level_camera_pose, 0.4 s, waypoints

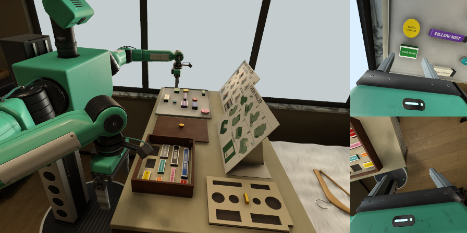R -134 434 392, 1 100 0, -19 0 -98, 110. L 40 578 1521, 0 100 -1, -8 -1 -100, 74. Base. Camera 1469, 2 49 87, 100 -4 0
R467608348501600500481500402110 L510645630500600499492499400074 B500500500

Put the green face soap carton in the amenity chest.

R467609348 L510645631500600499492499400074
